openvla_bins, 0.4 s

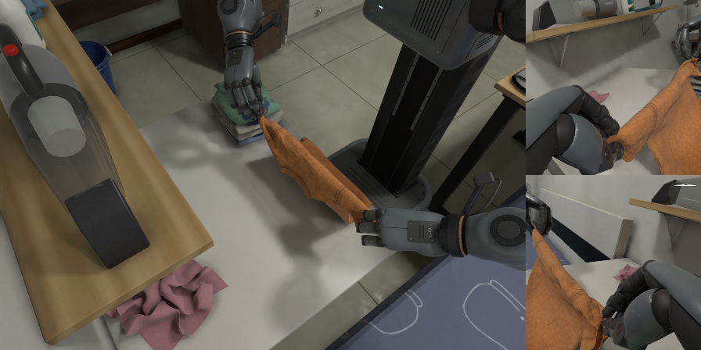R -12 -155 844, 34 78 53, -32 62 -71, 0, tips 17 42 122, 24 57 124, 6 56 124, -13 51 120. L 206 89 679, -21 14 97, 98 9 20, 0, tips 17 -43 121, 24 -58 124, 6 -56 124, -13 -52 121. Base. Camera 1496, 0 -57 -82

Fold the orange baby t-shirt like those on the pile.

108 152 136 129 127 143 0 128 128 128 128 128 128 128 128 128 128 128 128 107 152 137 118 120 119 0 128 128 128 128 128 128 128 128 128 128 128 128 128 128 128
